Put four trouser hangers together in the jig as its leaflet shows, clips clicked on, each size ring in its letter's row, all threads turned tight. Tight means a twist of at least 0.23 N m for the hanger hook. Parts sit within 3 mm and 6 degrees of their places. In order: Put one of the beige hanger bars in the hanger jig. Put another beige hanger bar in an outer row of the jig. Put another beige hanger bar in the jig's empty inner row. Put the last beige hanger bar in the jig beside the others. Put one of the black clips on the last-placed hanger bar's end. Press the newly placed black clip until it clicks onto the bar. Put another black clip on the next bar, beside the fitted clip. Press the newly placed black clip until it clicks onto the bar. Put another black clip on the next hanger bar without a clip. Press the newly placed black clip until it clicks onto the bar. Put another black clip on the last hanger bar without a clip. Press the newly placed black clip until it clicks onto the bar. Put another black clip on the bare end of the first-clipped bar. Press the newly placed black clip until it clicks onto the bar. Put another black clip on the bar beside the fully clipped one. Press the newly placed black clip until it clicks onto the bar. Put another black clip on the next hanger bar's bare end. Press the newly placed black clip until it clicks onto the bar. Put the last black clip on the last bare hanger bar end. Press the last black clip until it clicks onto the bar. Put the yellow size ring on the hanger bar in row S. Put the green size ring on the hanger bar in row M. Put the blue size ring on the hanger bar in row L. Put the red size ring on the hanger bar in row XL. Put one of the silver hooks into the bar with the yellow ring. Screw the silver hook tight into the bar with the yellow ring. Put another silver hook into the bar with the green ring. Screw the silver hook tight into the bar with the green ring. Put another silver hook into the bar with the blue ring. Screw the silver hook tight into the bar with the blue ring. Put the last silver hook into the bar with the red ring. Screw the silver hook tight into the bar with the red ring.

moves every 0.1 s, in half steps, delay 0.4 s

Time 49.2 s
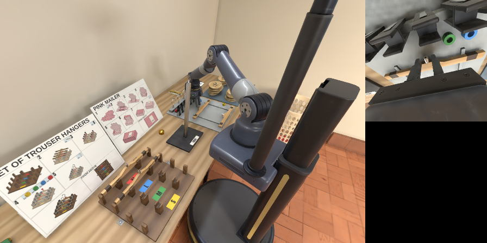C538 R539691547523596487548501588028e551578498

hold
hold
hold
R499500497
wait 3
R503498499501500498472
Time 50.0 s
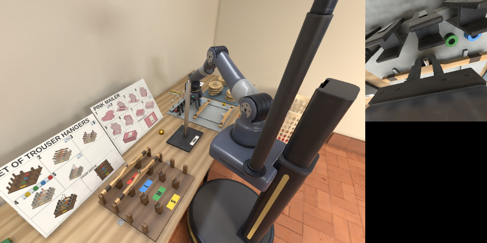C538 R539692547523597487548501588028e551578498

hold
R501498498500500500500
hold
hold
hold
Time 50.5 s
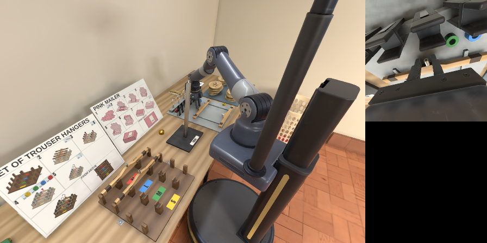C538 R539692547523596487548500588020e551578498

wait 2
R501484498
R501464498
R504440491498496499500
R510426482495490496500
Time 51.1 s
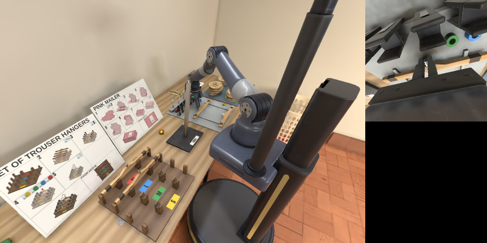C538 R539692547523596487548500588011e551578498

R514432471493484495500
R518450462490480494500
R524462447487472490500
R529462436486462488500
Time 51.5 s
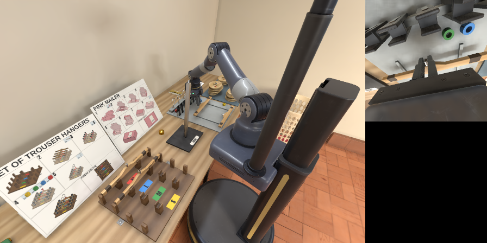C538 R540681545525596487545501589011e552570495

R533454425482450486500
R537444416478442484500
R536438420478440484500
R533434427478438484500
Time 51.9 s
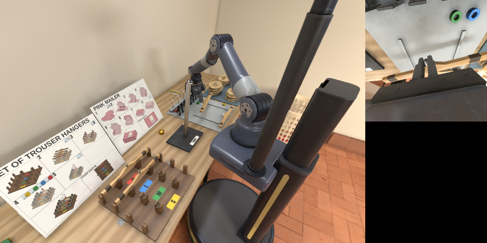C538 R545672535534593485526506596011e552559488

R522434442480436485500
R509434458482436486500
R485434485488434488500
R464436509491432490500
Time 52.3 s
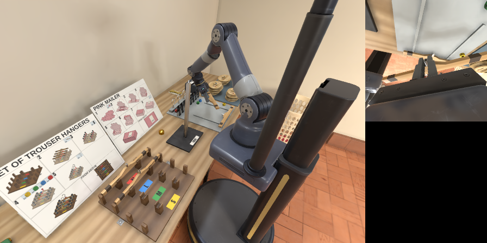C538 R553659518550586490482521596011e552545476

R442438524496434490500
R425438529499434491500
R409440527500434489500
R395438523503434488500
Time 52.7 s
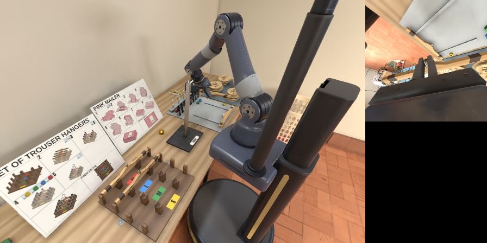C538 R550645514558581509442533574011e551536464

R384440514504434486500
R378444506504438486500
R376448491506440485500
R380452476506442485500
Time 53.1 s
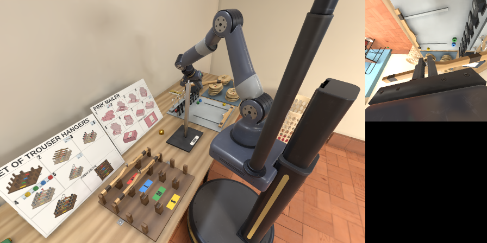C538 R530632520553577537416540538011e547533454

R391452450506440481500
R406454428506440476500
R412458411505440474500
R419462403505442474500
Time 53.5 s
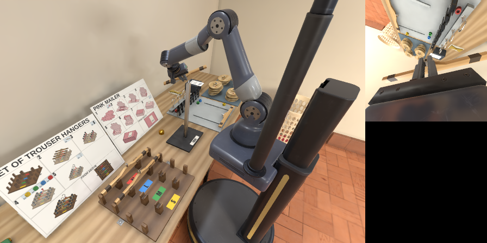C538 R503621518539570561413549499011e541533446

R426468397507444473500
R431470391509444473500
R436476384510444472500
R443478383510444472500
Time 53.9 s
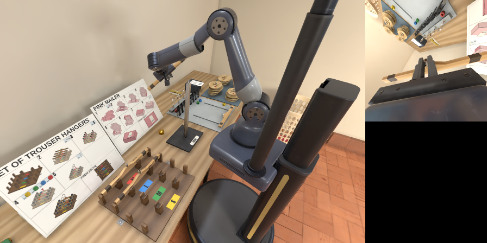C538 R483612500520561576432565466011e539530433

R452484382512446472500
R458488378514448471500
R466492373517448470500
R473496372519446469500
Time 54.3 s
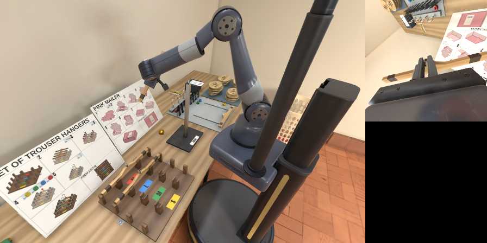C538 R469606475498553585467580449011e540528421

R482500371522446468500
R490506374524448469500
R499514374527448468500
R505520379529450467500
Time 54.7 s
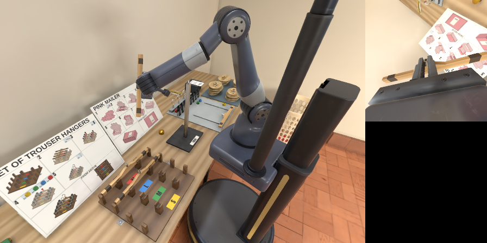C538 R461605447474545585507589455011e542527410

R513528391532452466500
R522536401534452465500
R531540415536456465500
R538546425539458464500
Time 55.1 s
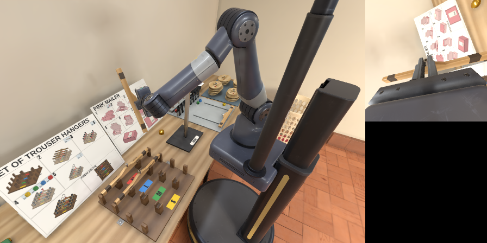C538 R460607420453537580541589483011e545528399

R539556434541460463500
R536562439543462466500
R533570442543462466500
R528574444542464468500
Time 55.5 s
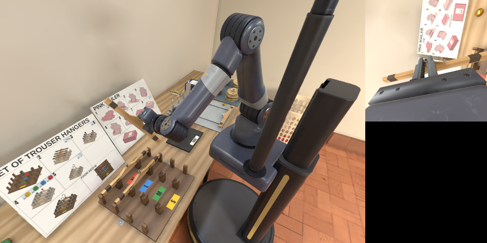C538 R466616400436531570563574524011e546531389

R522574448540468471500
R517570453536472476500
R511558463527478481500
R508550471520482484500
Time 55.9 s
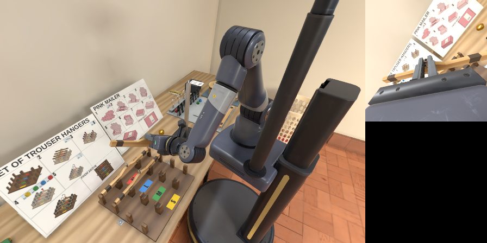C538 R473631387425528560566543562011e543538377

R505550472518484488500
R503554473517486490500
R503560473516486492500
R502566475515488491500
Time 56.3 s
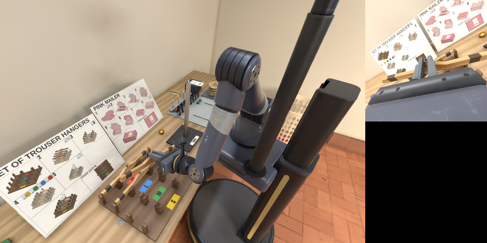C538 R476644378419527553558517580011e540548366

R502556484509492495500
R501540492503496497500
R501518498
R501504503
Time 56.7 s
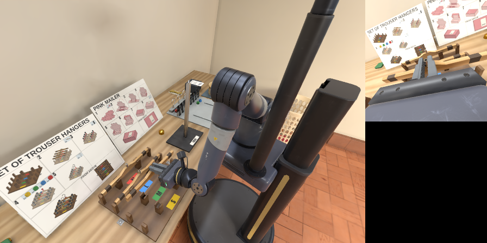C538 R476657372416526548550502587011e537560358

R501500503
hold
hold
hold
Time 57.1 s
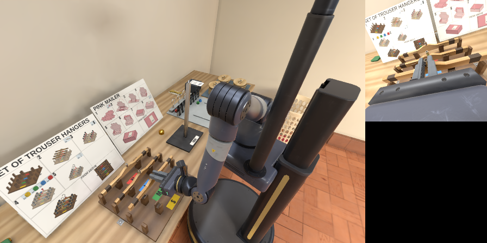C538 R476663371416526547549500587011e536565355

R500498504
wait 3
R501506503497500503500
R498514504496500505500
R498518504494500504500
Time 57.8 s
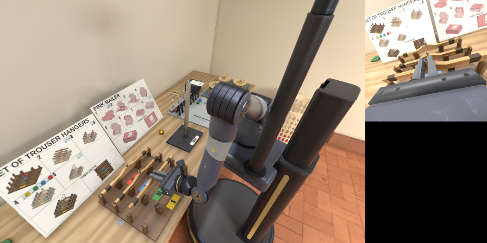C538 R476663371416526547549500587011e536565356

R499518502494500504500
R503516503
R504514506500500500500
R504512506503500497500
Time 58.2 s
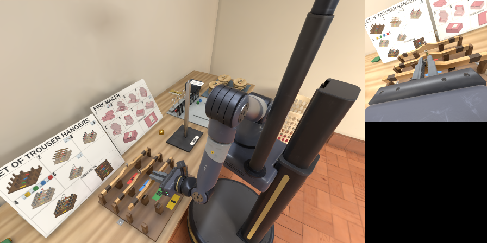C538 R476666371415525546549504587011e534567355

R502512505506500496500
R500512504506500496500
R501510503506502496500
R501506503
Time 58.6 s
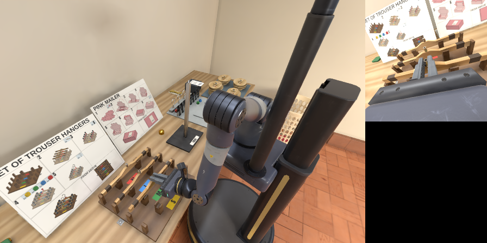C538 R476669371415525546548504588011e534570354

hold
hold
R501500503500500500511
hold
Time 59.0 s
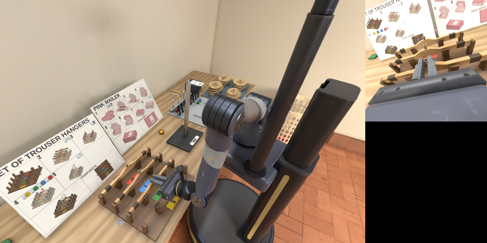C538 R475671371415525547548500588011e533572353

R501498503
R501498503
hold
hold
